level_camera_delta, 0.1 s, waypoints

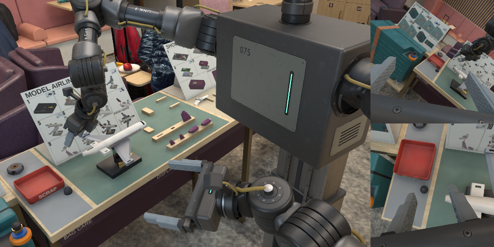R -377 581 891, -50 84 19, 35 0 94, 50. L -57 441 483, -89 19 41, 35 -30 89, 110. Base. Camera 787, -2 52 86, 100 3 0

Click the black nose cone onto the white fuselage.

R501500502500499500500 L500500501500500500500 B512500545
